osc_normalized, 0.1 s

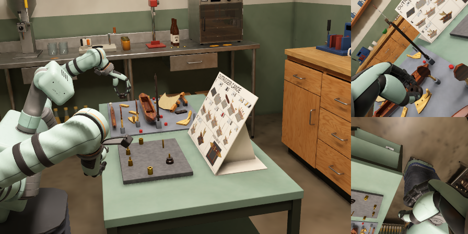R 403 -384 233, 31 93 -20, -43 -5 -90, 20, tips 13 23 105, 20 55 105, 5 56 105. L 497 459 165, 2 2 -100, -100 -1 -2, 14, tips 13 -25 105, 20 -50 106, 5 -54 105. Base. Camera 430 -1281 626, 17 93 -32, 98 -19 -5

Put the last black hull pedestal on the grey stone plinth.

[0.001, -0.002, -0.001, 0.000, 0.000, 0.000, 0.50, 0.000, 0.000, 0.000, 0.000, 0.000, 0.000, 0.000, 0.000, 0.000, 0.028, -0.142, 0.000, 0.000, 0.000, 0.000, 0.99, 0.000, 0.000, 0.000, 0.000, 0.000, 0.000, 0.000, 0.000, 0.000, 0.000, 0.000, 0.000]
